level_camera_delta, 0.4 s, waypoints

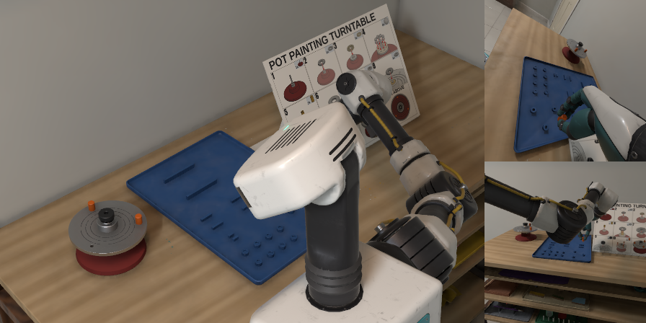R 160 1085 1339, 0 100 0, -98 1 -18, 4, tips 15 36 124, 24 54 126, 6 57 125, -9 41 57, -21 41 52. Base. Camera 1930, 0 62 79, 100 0 0

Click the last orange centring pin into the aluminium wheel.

R420461468500491500496t502514495i498492497m500492497r499503498l500500500 B500500500
